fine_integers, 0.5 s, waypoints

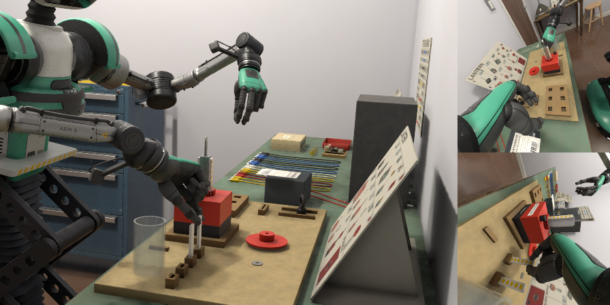R 494 -172 99, 62 -1 -79, 1 100 -1, 2, tips 15 34 124, 16 58 125, 6 44 71, -10 40 63, -21 40 56. L 466 283 236, -15 -8 -99, -46 89 -1, 32, tips 15 -23 124, 23 -70 126, 6 -71 126, -10 -40 66, -22 -40 60. Base. Camera 800 -1215 438, -23 95 -19, 97 24 4
49446,-17215,9896,120,24777,-120,209,1500,3385,12429,1611,5792,12526,631,4396,7083,-997,4030,6253,-2107,3968,5623,46575,28317,23595,6964,-28924,700,3210,1506,-2309,12442,2345,-6986,12554,604,-7051,12553,-972,-4048,6617,-2179,-3952,5959,0,0,0

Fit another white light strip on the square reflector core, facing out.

49534,-17141,15899,236,24762,-157,55,1586,4517,12107,1773,4768,12162,636,4407,6586,-992,4134,5773,-2111,4049,5291,46569,28322,23603,6964,-28925,701,3215,1492,-2320,12438,2342,-6983,12555,602,-7052,12557,-979,-4059,6538,-2165,-3953,5970,-11,2,1
